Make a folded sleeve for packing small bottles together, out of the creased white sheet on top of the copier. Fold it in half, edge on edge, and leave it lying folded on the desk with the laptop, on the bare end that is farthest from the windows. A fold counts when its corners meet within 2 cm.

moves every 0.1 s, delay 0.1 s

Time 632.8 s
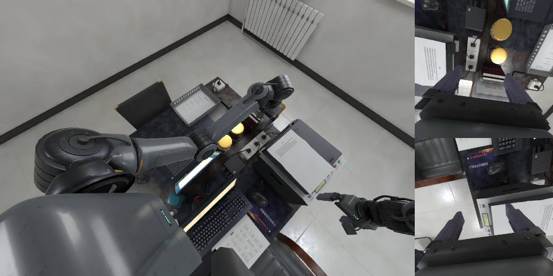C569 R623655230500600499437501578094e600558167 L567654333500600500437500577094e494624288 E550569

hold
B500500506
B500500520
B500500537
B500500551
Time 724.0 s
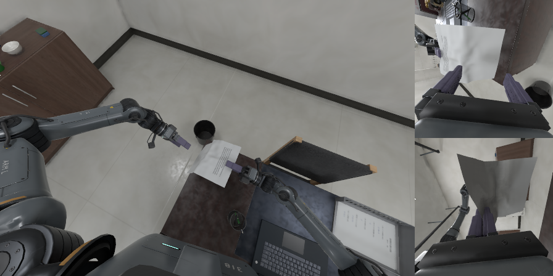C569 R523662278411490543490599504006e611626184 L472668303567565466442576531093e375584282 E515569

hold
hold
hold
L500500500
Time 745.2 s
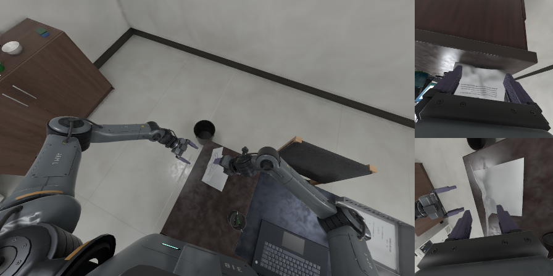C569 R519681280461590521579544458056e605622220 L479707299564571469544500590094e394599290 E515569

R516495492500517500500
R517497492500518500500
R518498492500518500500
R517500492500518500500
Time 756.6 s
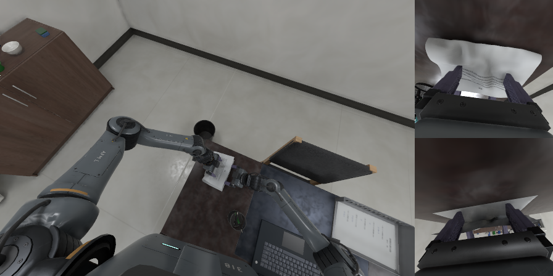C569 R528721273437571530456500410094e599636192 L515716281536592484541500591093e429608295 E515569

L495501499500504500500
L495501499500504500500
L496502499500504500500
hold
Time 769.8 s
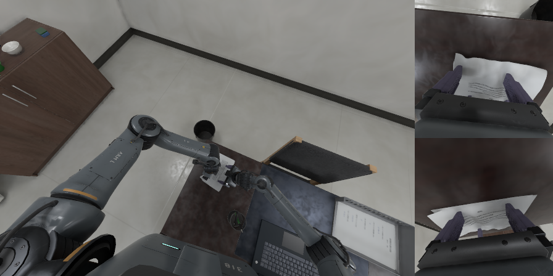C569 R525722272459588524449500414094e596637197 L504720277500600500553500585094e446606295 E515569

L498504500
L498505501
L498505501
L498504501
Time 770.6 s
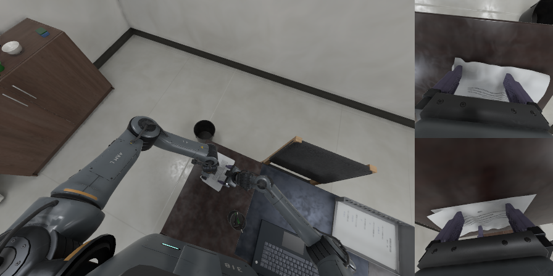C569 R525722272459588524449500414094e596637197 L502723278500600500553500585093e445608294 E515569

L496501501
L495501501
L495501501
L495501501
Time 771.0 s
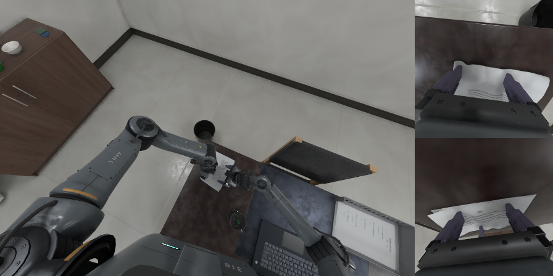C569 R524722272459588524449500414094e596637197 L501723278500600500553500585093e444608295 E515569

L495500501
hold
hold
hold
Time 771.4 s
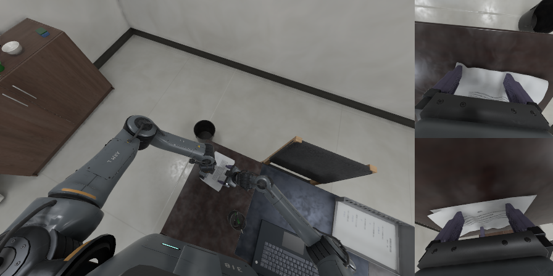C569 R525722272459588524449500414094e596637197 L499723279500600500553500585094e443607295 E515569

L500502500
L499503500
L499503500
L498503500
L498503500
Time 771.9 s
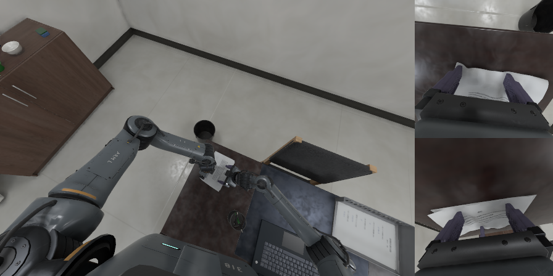C569 R525722272459588524449500414094e596637197 L499723279501600500553500585093e442608295 E515569

L498502500
L499495500500500500500
L499487500499500499500
L500482501e493487507
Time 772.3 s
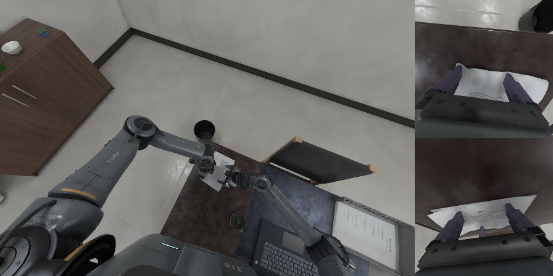C569 R525722272459588524449500414094e596637197 L499722279501600500553500585094e441606296 E515569

L501482502499500499500e495487507
L505486507499500498500e497490505
L509491513499500498500
L513495519499500498500
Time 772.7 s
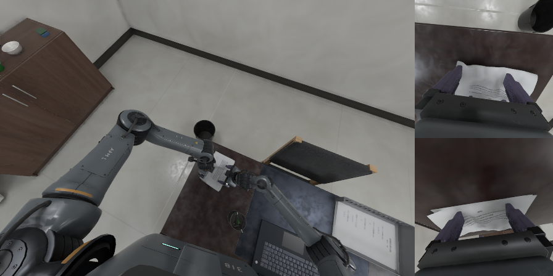C569 R525722272459588524449500414094e596637197 L500715281504600498553500585094e440602298 E515569

L516498522
L515501521499500499500
L513504518499500499500
L508506512
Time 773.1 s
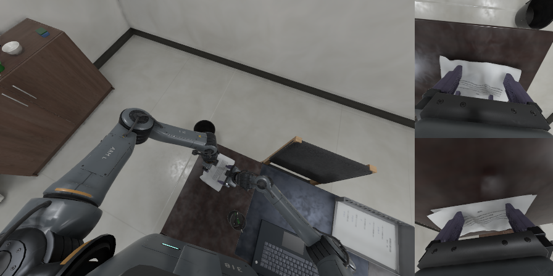C569 R525722272459588524449500414094e596637197 L507715290505600497553500585094e444602298 E515569

L503507505500500499500
L500509501
L499511501
L500511500
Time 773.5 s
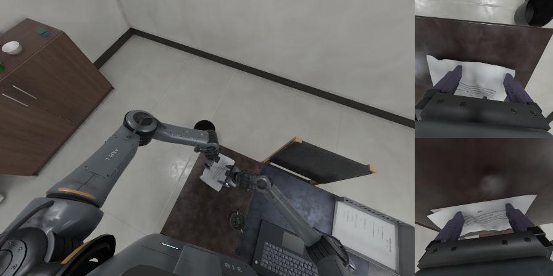C569 R525722272459588524449500414094e596637197 L508718293506600496553500585094e445604296 E515569

L499510501
L499508500
L499506500500500501500
L499505501
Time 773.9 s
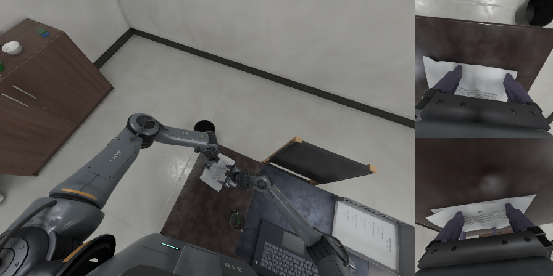C569 R525722272459588524449500414094e596637197 L508722293506600496553500585093e446606295 E515569

L500504501
L499504501501500501500
L499504500
hold
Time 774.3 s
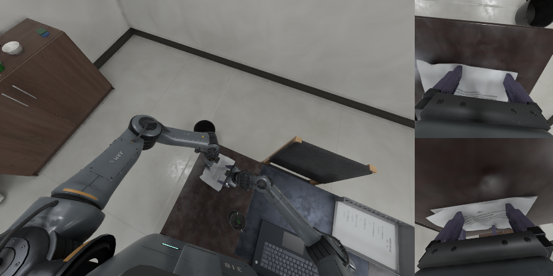C569 R525722272459588524449500414094e596637197 L508723293505600497553500585094e448607294 E515569

hold
R501495499 L499496500
R502488499 L499489500500500499500e495491506
R502484499 L500484501
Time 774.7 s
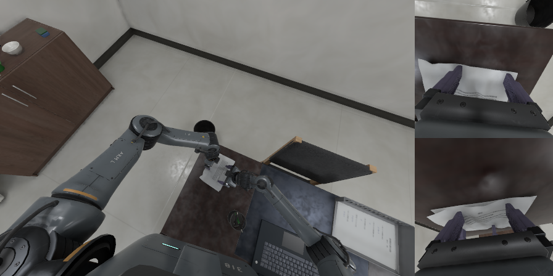C569 R525720272459588523450500414094e597637196 L508722293505600497553500585094e447605296 E515569

R502483500 L499482501500500499500
R503482498 L496480499498500496500
R506481496 L491477497496500493500
R510478494 L488474497495500492500
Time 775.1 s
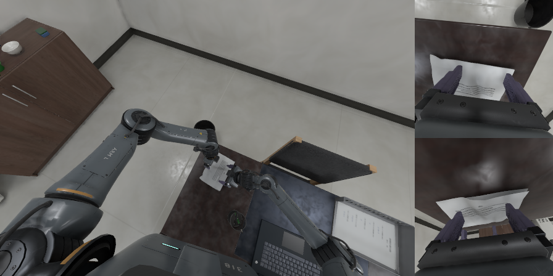C569 R526713271459588524449500414094e600634195 L506714293509599495553500585094e438600299 E515569

R515475492 L486472497494500491500
R517474490500500500500 L487472496493500489500
R515476490 L487473496494500490500e461484501
R509486494 L491484497496500494500e477489500
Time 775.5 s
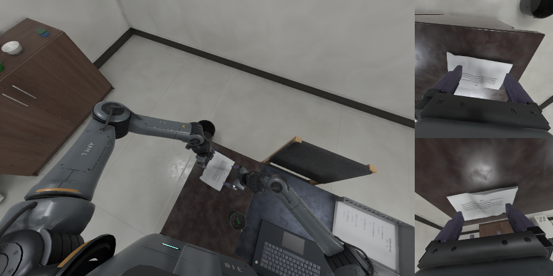C569 R533702267460588524449500414094e608628191 L501701292524596486552500585094e420593301 E515569

hold
hold
hold
hold
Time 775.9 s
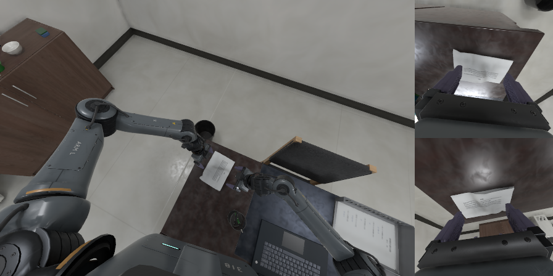C569 R534700266459588524449500414094e609628191 L499699291527595484553500585094e418592301 E515569

hold
R508488498 L491489505
R515477495500500499500 L483477510500500499500
R518474495499500498500 L481473513499500498500
R518474495 L480474512
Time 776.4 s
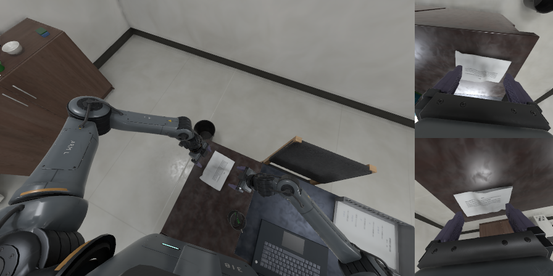C569 R539693265460589524449500414094e614623190 L495692294528595484552499585094e410587301 E515569

R518474495499500499500 L480474512499500499500
R517476495499500499500 L483476510
R510486496 L489485506
R503495499 L497495502
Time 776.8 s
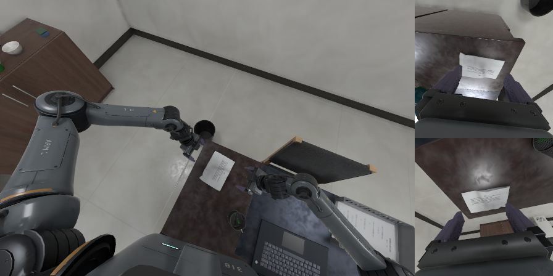C569 R546682263462590523449500414094e619616189 L487682299529594483552500585094e402581299 E515569

hold
hold
R500501500
hold
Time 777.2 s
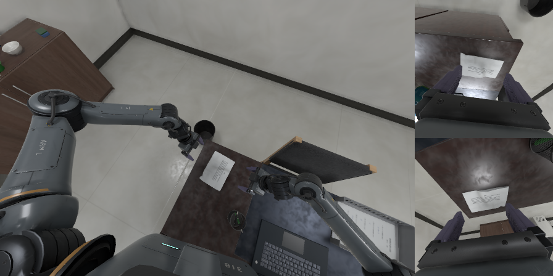C569 R546682262462590523449500414094e619616189 L486681299529594482552500585094e402581299 E515569

hold
hold
hold
hold
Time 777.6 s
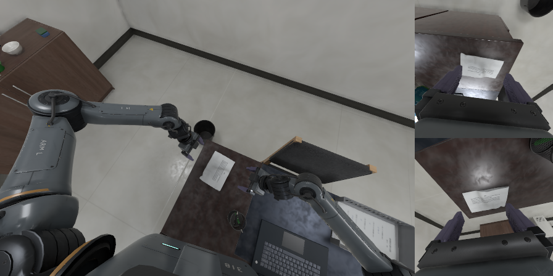C569 R546682262462590523449500414094e619616189 L486681299529594482552500585094e402581299 E515569

hold
hold
hold
hold
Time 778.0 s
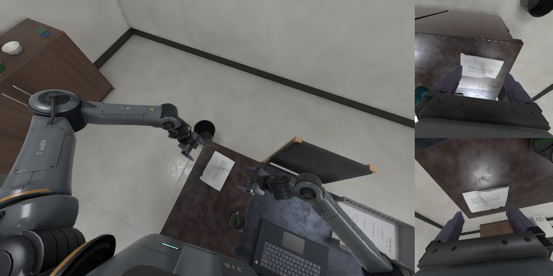C569 R546682262462590523449500414094e619616189 L486681299529594482552500585094e402581299 E515569

done
